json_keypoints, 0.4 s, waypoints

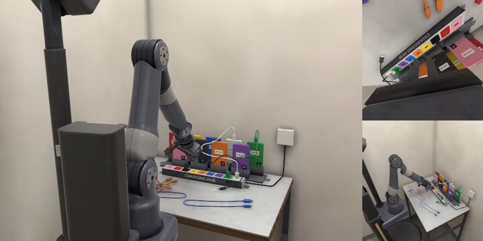R 500 -69 111, 61 -7 -79, 42 87 25, 21. Base. Camera -804 -391 590, 94 27 -22, 27 -96 -1
{"arm": {"points": [427.1, -61.6, 205.5, 491.6, -87.2, 105.5, 508.5, -51.6, 115.6]}, "base": [0.0, 0.0, 0.000]}

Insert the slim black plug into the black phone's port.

{"arm": {"points": [443.9, -136.7, 227.1, 474.3, -144.5, 109.5, 503.3, -119.0, 122.4]}, "base": [-0.1, -0.1, 0.000]}
